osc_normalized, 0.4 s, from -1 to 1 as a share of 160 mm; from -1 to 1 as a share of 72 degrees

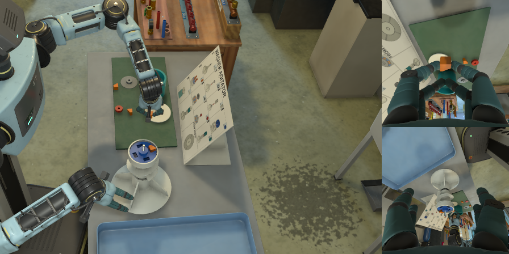R 409 -235 341, 11 41 -91, -97 26 0, 112, tips 19 -66 131, 19 66 131, -19 66 131, -19 -66 131. L 459 246 172, -1 34 -94, -100 -7 -1, 15, tips 19 16 131, 19 -16 131, -19 -7 127, -19 6 127. Base. Camera 589 -855 1516, 2 62 -79, 99 12 12

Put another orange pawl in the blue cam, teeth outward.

[0.000, 0.000, 0.000, 0.000, 0.000, 0.000, -1.00, 0.000, 0.000, 0.000, 0.000, 0.000, 0.000, 0.000, 0.000, 0.000, 0.000, 0.000, 0.000, -0.022, -0.438, 0.397, 0.002, 0.001, 0.153, 0.99, 0.000, 0.000, 0.000, 0.000, 0.000, 0.000, 0.000, 0.000, 0.000, 0.000, 0.000, 0.000, 0.000, 0.000, 0.000]
